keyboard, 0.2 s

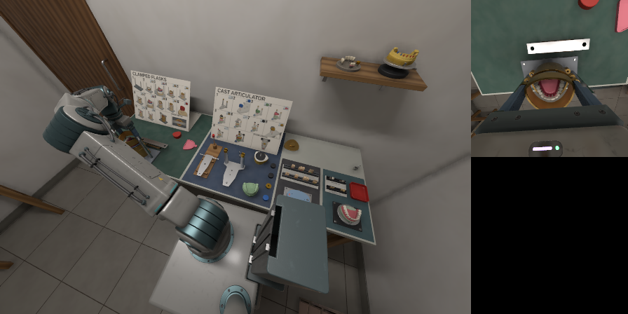R -547 585 572, -1 100 -1, 95 0 -33, 96. Base. Head -74 54. Camera 733, 0 80 59, 100 0 0

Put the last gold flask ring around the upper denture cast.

> f3 s1 x10
